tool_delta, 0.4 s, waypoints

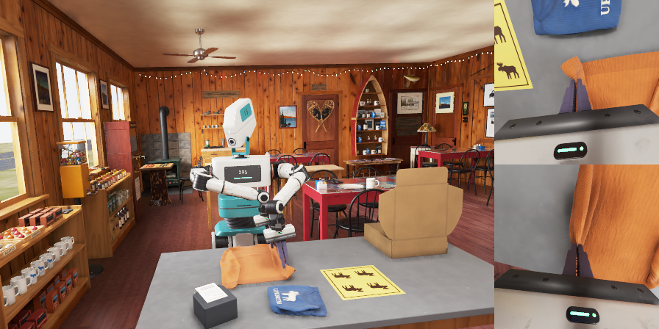R 108 622 1562, 18 98 3, -98 18 -12, 3. L 142 622 1337, 15 99 -2, -98 15 -13, 5. Base. Camera 672, 0 13 99, 100 4 0

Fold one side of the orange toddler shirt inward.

R500517484514500500497 L500518483517502499499 B500500500
